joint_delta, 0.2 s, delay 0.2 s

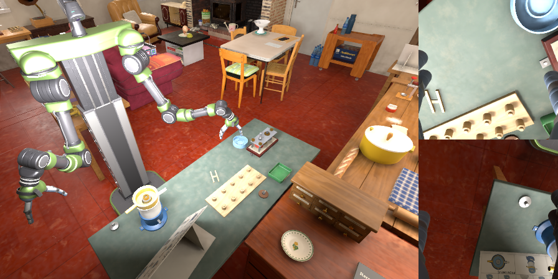R joints 34 9 133 -23 -107 -158, 385 -478 1067, 0 0 -100, -34 94 0, 126, tips 0 -75 145, 12 74 147, -12 74 146. L joints 34 18 92 -12 -72 -161, 529 549 922, 0 -1 -100, 60 80 0, 126, tips 0 72 146, 12 -71 146, -12 -71 147. Torso joints 666. Base. Camera 1253 -320 1875, -55 51 -66, 70 72 -3

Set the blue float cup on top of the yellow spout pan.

R500500500500500500499t500500500i500500500m500500500 L582588280469627557501t500500500i500500500m500500500 B500500500
